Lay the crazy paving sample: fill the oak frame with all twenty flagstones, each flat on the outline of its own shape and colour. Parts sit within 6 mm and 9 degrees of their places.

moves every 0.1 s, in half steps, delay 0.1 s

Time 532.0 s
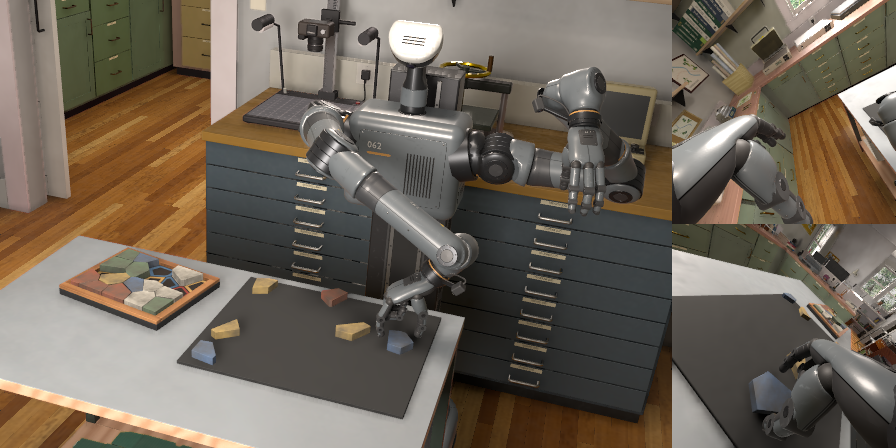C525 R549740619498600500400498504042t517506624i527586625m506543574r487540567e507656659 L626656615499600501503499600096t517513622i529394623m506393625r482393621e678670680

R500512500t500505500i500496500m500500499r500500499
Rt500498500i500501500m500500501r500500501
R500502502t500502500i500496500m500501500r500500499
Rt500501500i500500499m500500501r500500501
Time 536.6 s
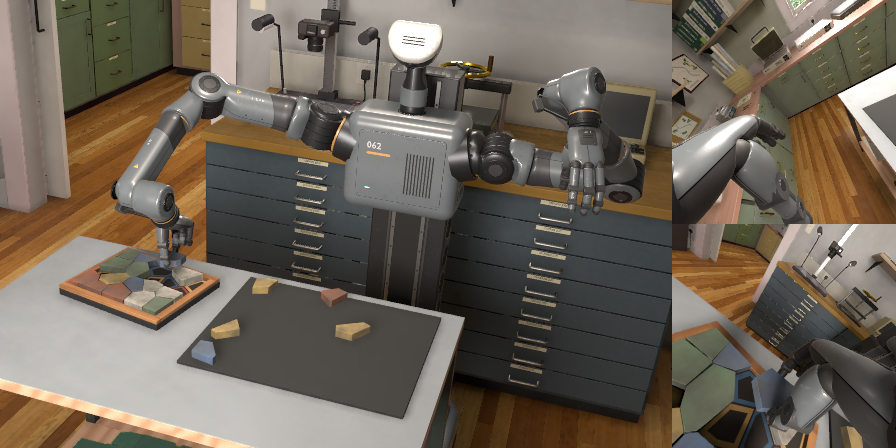C525 R417733679501600501531498595028t517515624i526575625m506545564r486542557e431648728 L626656615499600501503499600096t517513622i529394623m506393625r482393621e678670680

R485508505500506500500
R496508501
hold
R500502500500500502500
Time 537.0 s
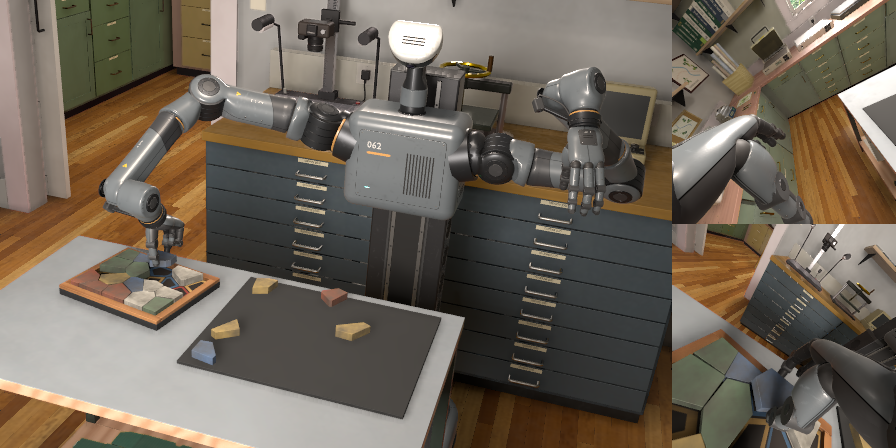C525 R411735682501600501539498592028t517515624i526575625m506545564r486542557e431649728 L626656615499600501503499600096t517513622i529394623m506393625r482393621e678670680

R500500500
hold
hold
hold
R502500500500504502500
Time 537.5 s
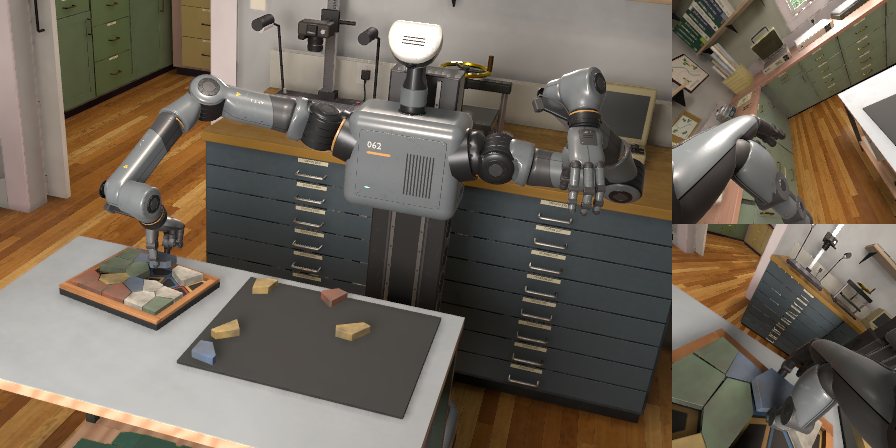C525 R411735682501600501539499592028t517515624i526575625m506545564r486542557e431649728 L626656615499600501503499600096t517513622i529394623m506393625r482393621e678670680

R504502499502506502500e501496494
R502504500e501496492
R500504500500502500500
R500506500
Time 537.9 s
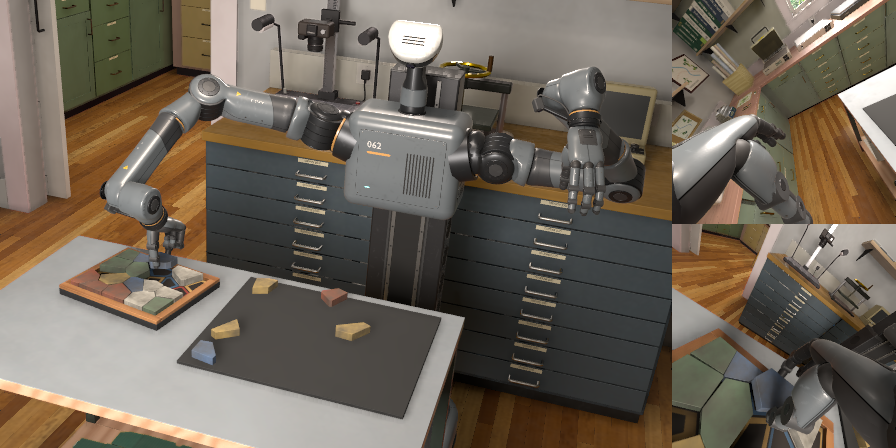C525 R411736682500600502541498591028t517515624i526575625m506545564r486542557e431649727 L626656615499600501503499600096t517513622i529394623m506393625r482393621e678670680

R500506500
R500506500
R500506498
R500508498
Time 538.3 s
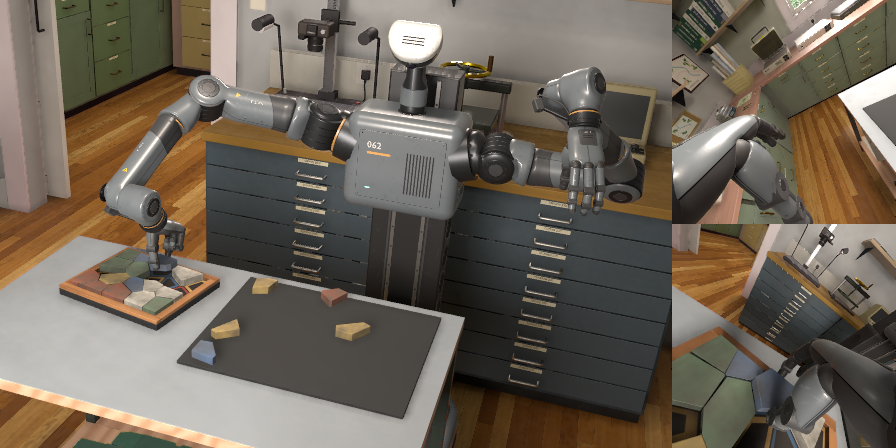C525 R411737682500600502542499591028t517515624i526575625m506545564r486542557e431649727 L626656615499600501503499600096t517513622i529394623m506393625r482393621e678670680

R500506498
R500506502
R499506504
R499504504
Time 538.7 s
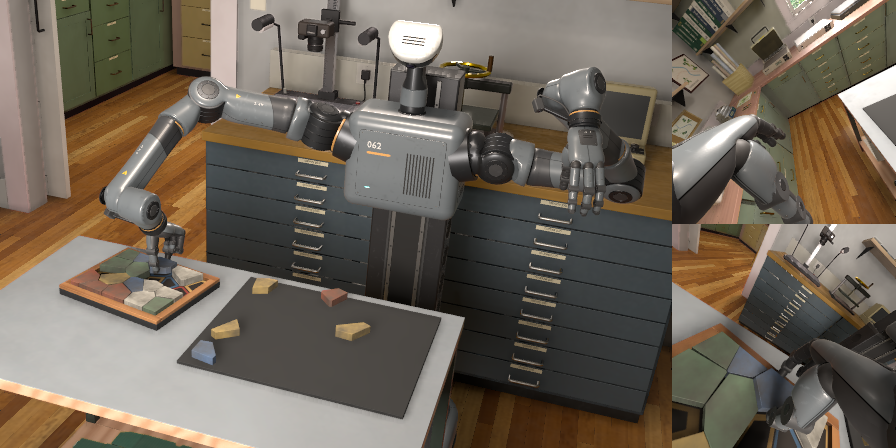C525 R411739682500600502542499591028t517515624i526575625m506545564r486542557e431650726 L626656615499600501503499600096t517513622i529394623m506393625r482393621e678670680

R500502502
hold
hold
hold
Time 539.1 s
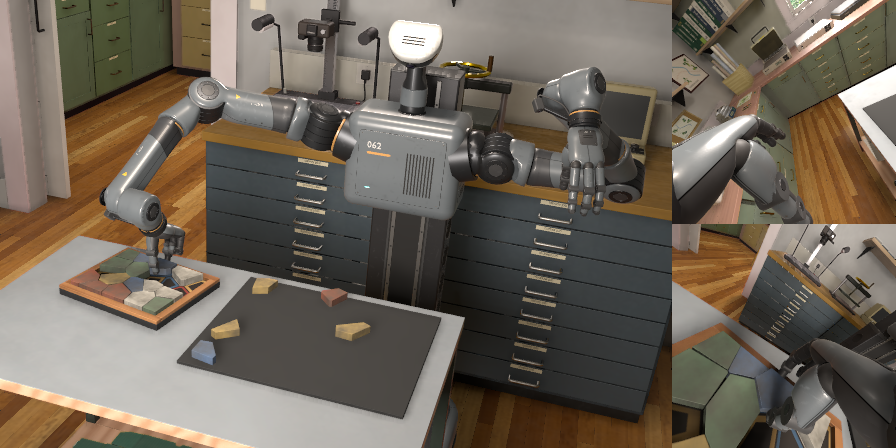C525 R411740682500600502542499591029t516515624i526575625m506545564r486542557e431650726 L626656615499600501503499600096t517513622i529394623m506393625r482393621e678670680

Rt501504499i499495499
Rt500501500i500500501
Rt500499500i500501500
Rt500499500i500502500
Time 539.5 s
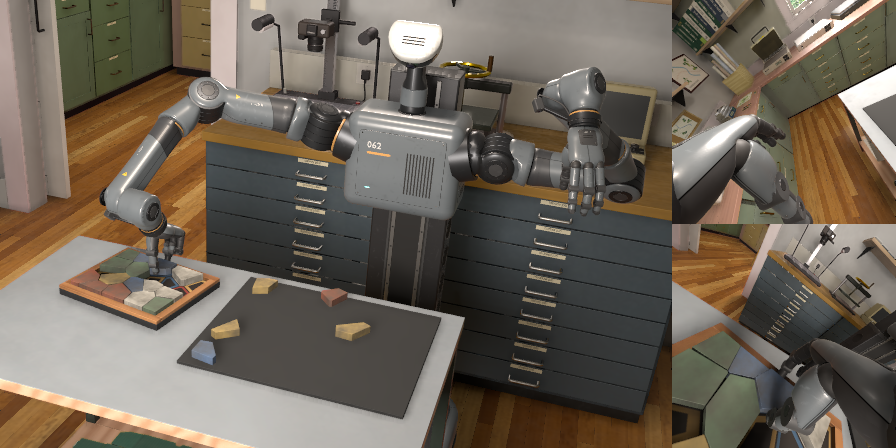C525 R411740682500600502542499591030t516514624i526576626m506545564r486542557e431650726 L626656615499600501503499600096t517513622i529394623m506393625r482393621e678670680

R500498500t500498500i500502499
Rt500497500i500503500
R500496500t501493500i501508500m500499504r500499504
R500492500t501496500m500500506r500499505
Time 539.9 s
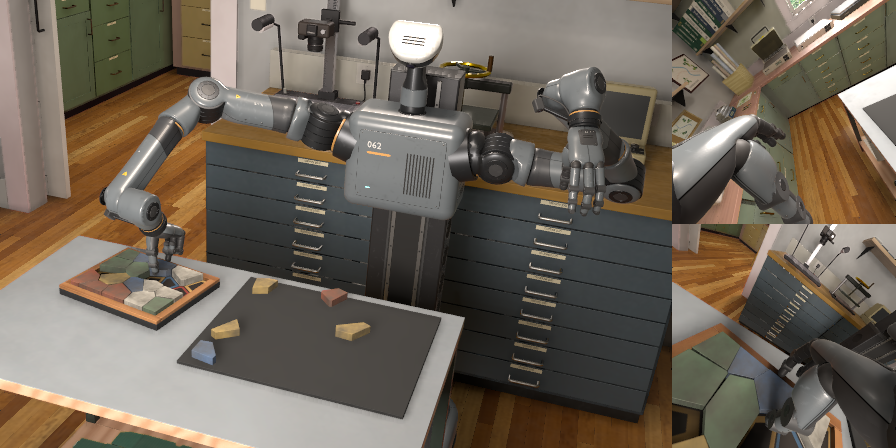C525 R411740682500600502542499591034t516511624i526579625m506545564r487542557e431650726 L626656615499600501503499600096t517513622i529394623m506393625r482393621e678670680

R500484500m500500506r500499505
R500476500m500500506r500499505
R500474500m500499505r500499505
R500474500m500499504
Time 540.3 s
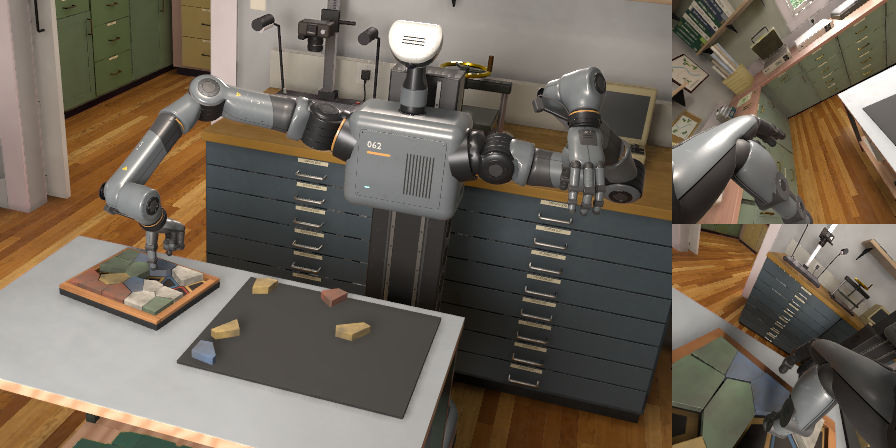C525 R411736682500600502542499591040t517508624i527585625m506545571r487541563e431649728 L626656615499600501503499600096t517513622i529394623m506393625r482393621e678670680

R500482500
R500490500
hold
hold
